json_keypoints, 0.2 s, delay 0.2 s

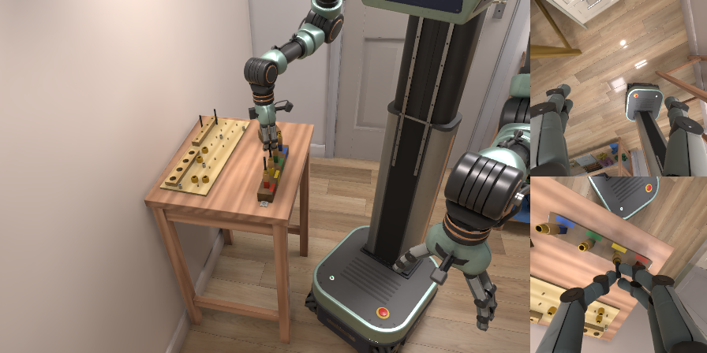R 294 -290 150, 2 5 -100, 51 86 6, 0, tips 0 -11 146, 12 9 147, -12 5 146. L 524 335 269, 0 0 -100, 0 -100 0, 126, tips 0 75 145, 12 -74 147, -12 -74 147. Base. Camera 972 410 850, -52 -56 -65, -69 72 -6
{"right": {"points": [291.2, -296.4, 269.8, 288.5, -298.6, 149.4, 298.9, -281.2, 150.6], "thumb": [0.0, -10.5, 146.0], "index": [11.5, 8.6, 147.3], "middle": [-11.5, 5.3, 146.1]}, "left": {"points": [524.3, 334.9, 388.6, 524.1, 261.7, 268.7, 524.1, 407.8, 268.5], "thumb": [0.0, 75.1, 145.4], "index": [11.5, -74.1, 146.5], "middle": [-11.5, -74.1, 146.5]}, "base": [0.0, 0.0, 0.000]}

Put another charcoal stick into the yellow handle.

{"right": {"points": [292.6, -300.7, 292.2, 286.4, -308.5, 171.5, 303.7, -280.1, 173.3], "thumb": [0.0, -15.8, 146.0], "index": [11.5, 14.7, 147.1], "middle": [-11.5, 13.6, 147.1]}, "left": {"points": [524.2, 335.1, 388.5, 524.1, 261.9, 268.6, 524.1, 408.0, 268.5]}, "base": [0.0, -0.1, 0.000]}
